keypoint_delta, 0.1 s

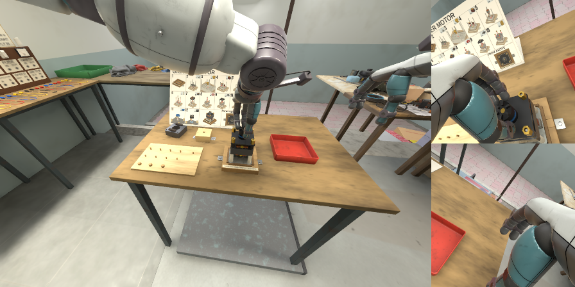R 488 199 427, 0 100 -1, 13 1 99, 90, tips 22 3 153, 34 113 155, 9 113 154. L 97 264 424, 2 100 -1, 15 -1 -99, 39, tips 21 -28 153, 33 -87 155, 9 -88 154. Base. Head 4 38. Camera 419, 0 61 79, 100 0 0

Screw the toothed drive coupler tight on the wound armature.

R500500500500501496501501505t500500500i500500500m500500500 L502501499516500520475500485t500495500i500505500m500504500 B500500500
